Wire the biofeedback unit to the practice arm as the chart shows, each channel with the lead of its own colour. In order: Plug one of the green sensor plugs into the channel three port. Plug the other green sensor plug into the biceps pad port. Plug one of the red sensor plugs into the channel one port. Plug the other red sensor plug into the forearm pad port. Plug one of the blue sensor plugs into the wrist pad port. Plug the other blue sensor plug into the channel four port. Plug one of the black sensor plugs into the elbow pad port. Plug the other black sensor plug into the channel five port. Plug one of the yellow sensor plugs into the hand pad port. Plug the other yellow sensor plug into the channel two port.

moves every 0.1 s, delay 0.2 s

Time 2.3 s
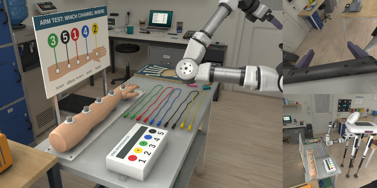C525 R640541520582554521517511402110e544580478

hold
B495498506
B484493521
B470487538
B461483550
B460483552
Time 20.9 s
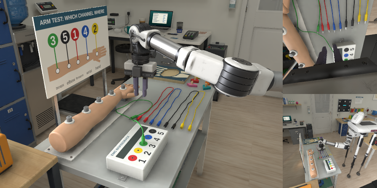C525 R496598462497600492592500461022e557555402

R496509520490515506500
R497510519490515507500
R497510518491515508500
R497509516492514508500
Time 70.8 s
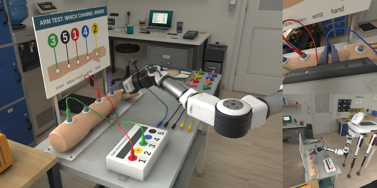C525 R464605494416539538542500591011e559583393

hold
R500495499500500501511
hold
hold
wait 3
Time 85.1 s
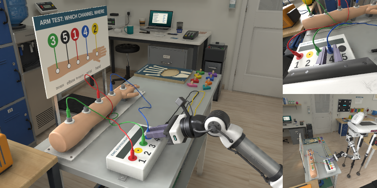C525 R506615423417541538542500591022e625633363

R511485499494512490500
R509484501493513489500
R508483502492514488500
R508483503492514489500
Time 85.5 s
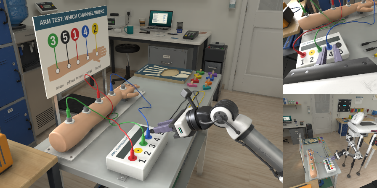C525 R511609422429554546554500584022e622619354

R506483504492514489500
R505483505491514490500
R505484507490514490500
R505485510490513491500
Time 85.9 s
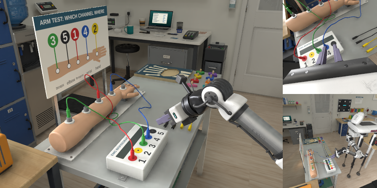C525 R514602424449570550570500571022e612602349

R505487512489513491500
R504490514489514492500
R504493516489514493500
R504495517488513493500
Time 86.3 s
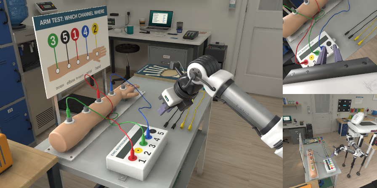C525 R516596428468583546582500557022e600587351

R504497518488513493500
R504498518488514494500
R503500518487514495500
R503501518487514496500
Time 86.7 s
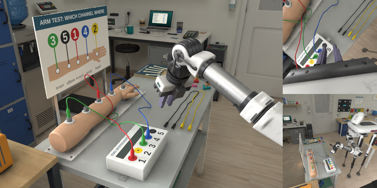C525 R517594436484592536592500540022e588576357

R503502518487513496500
R503503517487513496500
R503503518486513497500e479475525
R503504518486514498500e483470524
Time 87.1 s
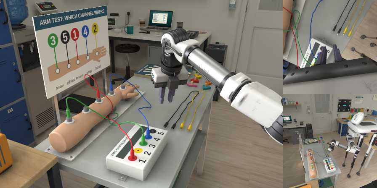C525 R518595443496598520598500521022e578567367

R503505517486514499500e485470525
R504506516487514500500e487475524
R504507516487513500500e489472526
R504507516486513501500e489475527
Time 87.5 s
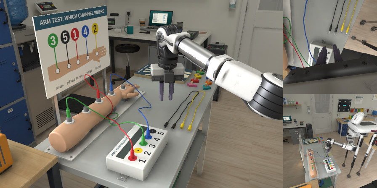C525 R520597450500600500600500501022e571556377

R504508516486513502500e488483527
R504510515487514502500
R504511514487514502500
R504511513487513503500
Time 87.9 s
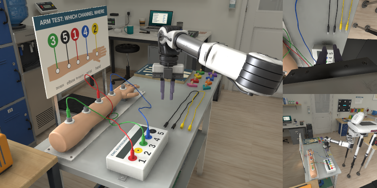C525 R521600457496598481598500482022e566548388

R504511512488512504500
R504511511489511504500
R504511509491509503500
R504510509494506502500
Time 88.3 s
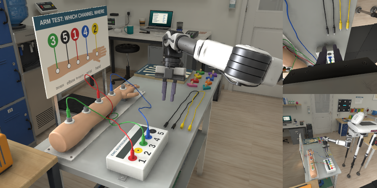C525 R523605462487593466594500465022e562546397

R503508506
R502504503499501501500
hold
hold
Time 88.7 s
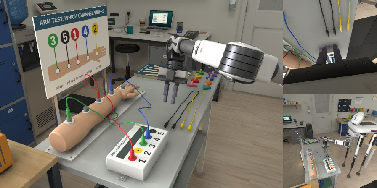C525 R524608464483591461592500460022e561546401

R500502500
R499510499
R498521498501501500500
R498529497
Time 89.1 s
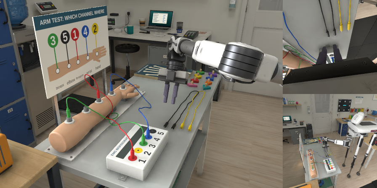C525 R524610464483590461592500460022e561547401

R498532496500501500500
R498530496
R498528497500501500500
R498524497
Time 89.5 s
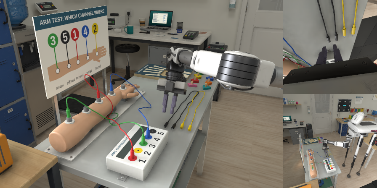C525 R523622463482591461591500459022e559553400

R499520498
R499514498
R499510498
R500506499
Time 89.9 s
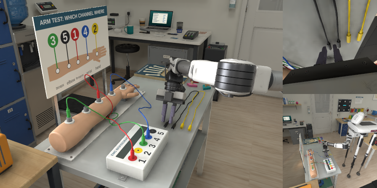C525 R522630461482591462591500458022e558557399

hold
hold
R500500500500500500479
hold
hold
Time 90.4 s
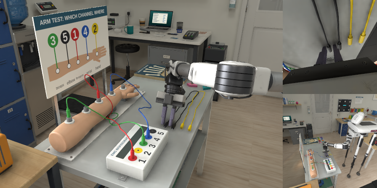C525 R522632461482591462591500458022e558557399

hold
R500498500
R498488500
R497477499502499499500
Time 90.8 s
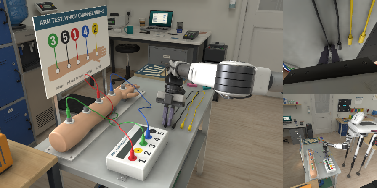C525 R522632461482591462591500458011e558557399

R496472499505494497500
R495472499509490496500
R494471499512487496500
R493470499513487496500
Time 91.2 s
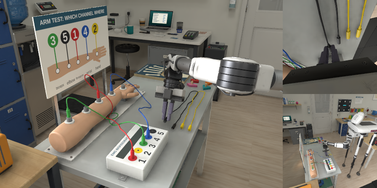C525 R521623461486593465593500463011e560554397

R492469499513486496500
R490470499513486497500
R488470499514486498500
R487471498514486499500e506503487
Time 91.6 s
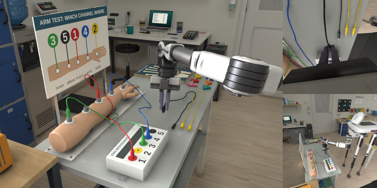C525 R518610461497598482598500482011e563552391

R485472498514486499500
R483474498514486500500
R480475498514486501500
R479477498514486501500
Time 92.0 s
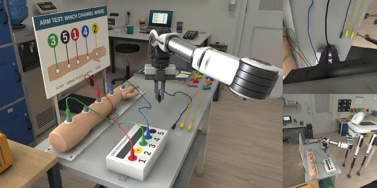C525 R512598460500600501600500502011e566553386

R476479497513486502500
R474482497513486503500
R472485497513486504500
R471488497514486504500
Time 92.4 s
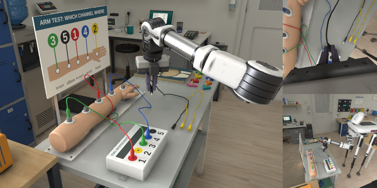C525 R503589459496598520598500522011e567554383

R469491497513485505500
R468494496513485506500
R468496497512486507500
R468498497512486507500
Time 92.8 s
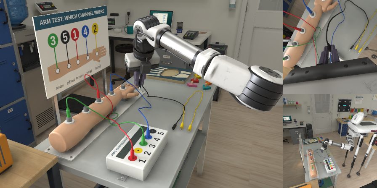C525 R491584458484592536591500541011e568558381

R468500497512486507500
R467501496512486508500
R468502496511486509500
R468503496510485510500
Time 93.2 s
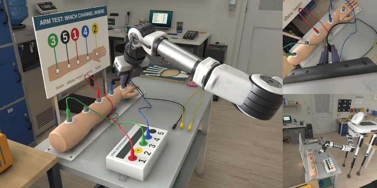C525 R478584456467582547581500558011e568564378

R468504497510485510500
R468505497510486510500
R468506496509486511500
R468508496508486511500
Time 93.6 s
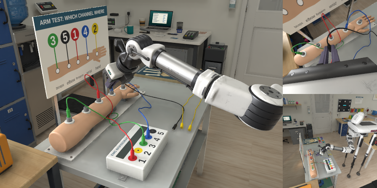C525 R464585455447569549568500574011e569569377

R470512496508486511500
R472514496507486511500
R478515497506487511500
R484515499504490509500
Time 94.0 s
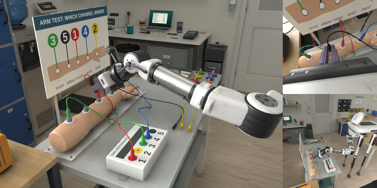C525 R452589453428553544552500585011e568575377

R489516500502494506500
R492516499
R496510499
hold
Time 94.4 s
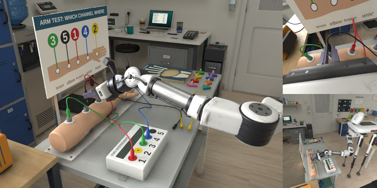C525 R445595453418543538542500591011e567581379

R500500500
hold
hold
R500501500501500501500
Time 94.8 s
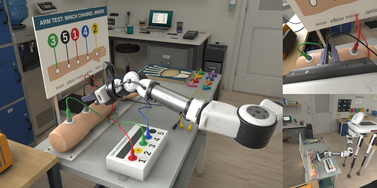C525 R444597452418543537542501591011e567582379

R500503500502500503500
R500506500
R500508500
R500509500
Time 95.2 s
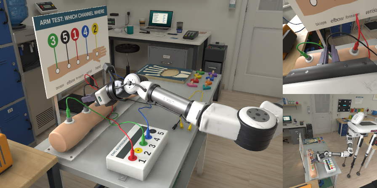C525 R444598452417540538542500591011e568584379

R500513500
R500521500
R500526500
R500526500
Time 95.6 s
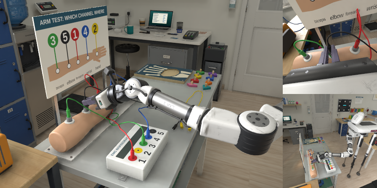C525 R445601452416538539542500591011e568587378

hold
R499514500
R499504500
R499500500
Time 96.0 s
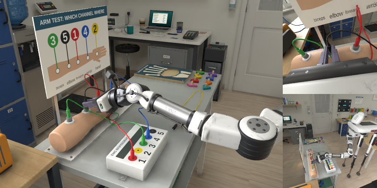C525 R445602452415536539542500591011e569590378

R500497500
hold
hold
hold
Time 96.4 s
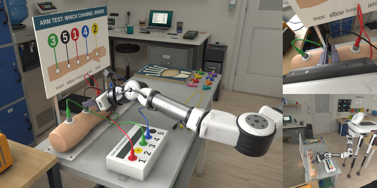C525 R444602452417540538542500591011e568587379

R500497500500500500511
hold
hold
hold
hold
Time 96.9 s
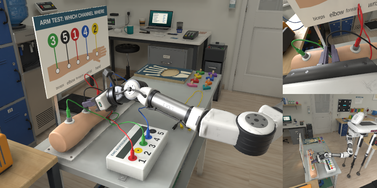C525 R444602453417541538542500591012e568587379

hold
R506498498
R517492494
R524488491498504497500e513485480
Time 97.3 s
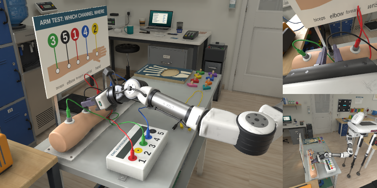C525 R444601452417540538542500591022e568587378

R524488492496509493500e512469481
R523487495494512489500e507464488
R523488497493514488500
R524487500493515488500
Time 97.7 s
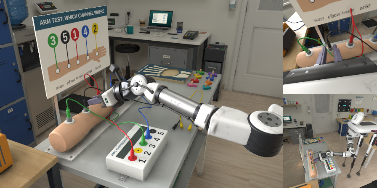C525 R454597450422547543549501587022e573577371

R525488501492515489500
R526491503491515489500
R526494504491515490500
R526496504490514490500
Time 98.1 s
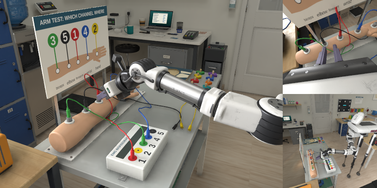C525 R464592449441563550565501576022e573570371

R527497504490514491500
R527498505489514491500
R526500504489514492500
R526501504488514492500
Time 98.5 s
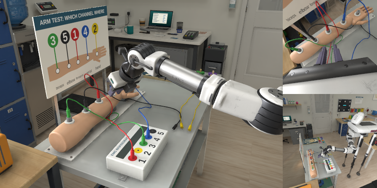C525 R475590451461577550579500561022e572565374

R526501504488514493500
R527501505488514494500
R526501505487515494500
R526502505487515494500
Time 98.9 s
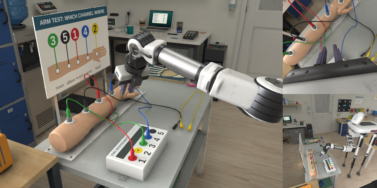C525 R486591453479588542590500544022e570559377

R526502505487514495500
R526504505486514496500
R526504504486514497500
R526505505487514498500
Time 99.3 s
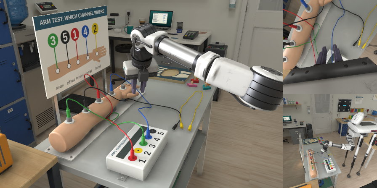C525 R497591455493596528597500525022e568554382

R525505504487514499500
R524507504486514499500
R524508504486514500500
R525509504486514500500
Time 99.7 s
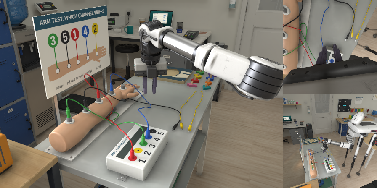C525 R507594456499600509600501505022e568549385

R524510504486514501500
R523511503486514502500
R523512503487514502500
R523512503487514503500
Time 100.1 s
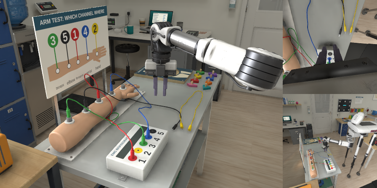C525 R517598458498599489599500485022e567545389

R522513503487514504500
R520513503488513504500
R518513503489512504500
R515512502491510504500
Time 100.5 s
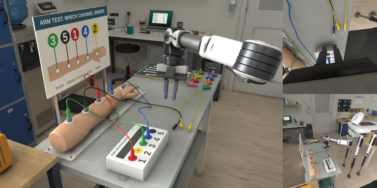C525 R526603459489595472594501465022e567541393

R514511501494507503500
R510509501
R505505501499501500500
hold
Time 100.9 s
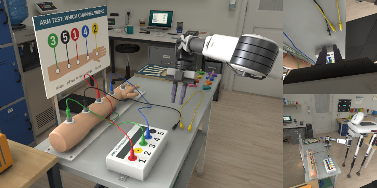C525 R532608460480591463589500454022e566540395

hold
hold
R498512497500500500494
R496525495
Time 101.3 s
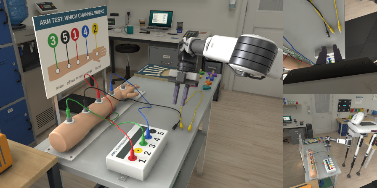C525 R533608460480591463588500453022e566540395

R495534495
R496535495500501500500
R497531495
R497526496
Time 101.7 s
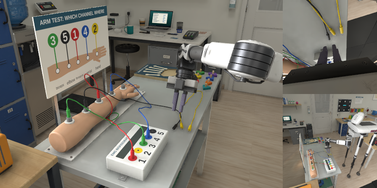C525 R531619459480591462588500453016e564546395

R498519497
R499514498
R499507499
R498504501
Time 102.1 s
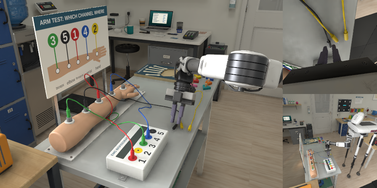C525 R530629457480591463588500453016e562550394

R498504501
R499507500
R500505500
hold
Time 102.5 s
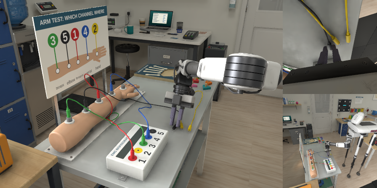C525 R530631457480591463588500453016e562552395

hold
hold
hold
hold
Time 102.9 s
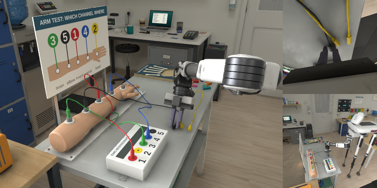C525 R530632457480591463588500453016e562552395

R500500500500500500484
hold
hold
hold
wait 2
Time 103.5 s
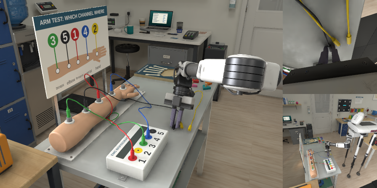C525 R530632457480591463588500453011e562552395

R500494499
R499483498
R498471497
R496463496
R494459493
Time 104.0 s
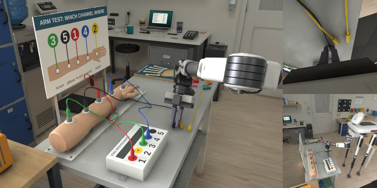C525 R530627456480591463588500453011e563548394

R492457491
R491460491
R492465492
R493472493
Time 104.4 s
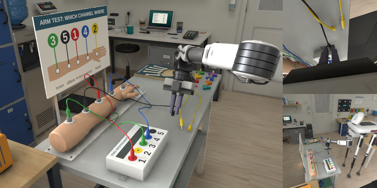C525 R527610454480591463588500453011e568540391

R493477494500500500500
R495485496
hold
hold
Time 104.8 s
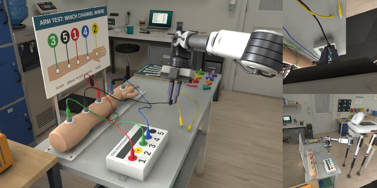C525 R524599451480591463588500453011e571536389

hold
hold
R499500499503497499500
R498500497506494497500
